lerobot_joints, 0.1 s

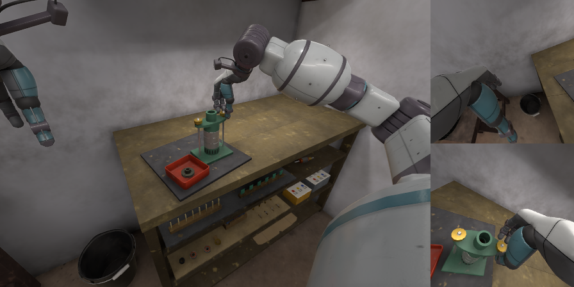R joints 10 82 47 116 65 -87 47, 610 -607 184, 0 0 -100, 87 -50 0, 35, tips 20 30 153, 34 86 154, 8 85 154. L joints 141 20 -80 103 70 -96 81, 721 -109 282, 0 0 -100, -100 0 0, 119, tips 22 14 152, 30 -130 154, 6 -130 154. Torso joints 278. Camera 233 -71 449, 52 -67 -53, -79 -61 0
{"right_j1.pos": 10.3, "right_j2.pos": 82.5, "right_j3.pos": 47.0, "right_j4.pos": 116.0, "right_j5.pos": 64.8, "right_j6.pos": -87.1, "right_j7.pos": 47.5, "right_grip.pos": 29, "right_thumb_x.pos": 20.3, "right_thumb_y.pos": 30.0, "right_thumb_z.pos": 152.9, "right_index_x.pos": 34.2, "right_index_y.pos": 85.6, "right_index_z.pos": 154.4, "right_middle_x.pos": 8.2, "right_middle_y.pos": 84.6, "right_middle_z.pos": 154.1, "left_j1.pos": 141.4, "left_j2.pos": 19.8, "left_j3.pos": -80.3, "left_j4.pos": 103.3, "left_j5.pos": 70.4, "left_j6.pos": -96.4, "left_j7.pos": 80.6, "left_grip.pos": 100, "left_thumb_x.pos": 21.5, "left_thumb_y.pos": 13.6, "left_thumb_z.pos": 151.9, "left_index_x.pos": 29.9, "left_index_y.pos": -129.7, "left_index_z.pos": 153.6, "left_middle_x.pos": 5.8, "left_middle_y.pos": -130.2, "left_middle_z.pos": 154.5, "t1.pos": 278.0}

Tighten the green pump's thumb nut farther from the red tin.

{"right_j1.pos": 10.3, "right_j2.pos": 82.5, "right_j3.pos": 47.0, "right_j4.pos": 116.0, "right_j5.pos": 64.9, "right_j6.pos": -87.1, "right_j7.pos": 47.5, "right_grip.pos": 33, "right_thumb_x.pos": 21.5, "right_thumb_y.pos": 28.0, "right_thumb_z.pos": 152.9, "right_index_x.pos": 33.7, "right_index_y.pos": 88.1, "right_index_z.pos": 154.4, "right_middle_x.pos": 9.0, "right_middle_y.pos": 87.8, "right_middle_z.pos": 154.0, "left_j1.pos": 141.4, "left_j2.pos": 19.8, "left_j3.pos": -80.3, "left_j4.pos": 103.3, "left_j5.pos": 70.4, "left_j6.pos": -96.4, "left_j7.pos": 80.6, "left_grip.pos": 100, "left_thumb_x.pos": 21.5, "left_thumb_y.pos": 13.6, "left_thumb_z.pos": 151.9, "left_index_x.pos": 29.9, "left_index_y.pos": -129.7, "left_index_z.pos": 153.6, "left_middle_x.pos": 5.8, "left_middle_y.pos": -130.2, "left_middle_z.pos": 154.5, "t1.pos": 278.0}
